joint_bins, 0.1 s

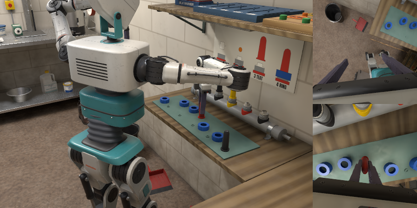R joints 78 64 -85 117 83 -87 104, 397 -286 50, 0 0 -100, -78 -63 0, 22. L joints 145 47 -108 115 -48 97 -116, 328 196 325, 0 0 -100, 0 -100 0, 128. Torso joints 391. Base. Camera -879 -827 718, 76 49 -42, 54 -84 -1

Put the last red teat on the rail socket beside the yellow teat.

131 130 131 125 132 124 124 36 128 128 128 128 128 128 128 255 128 128 128 128
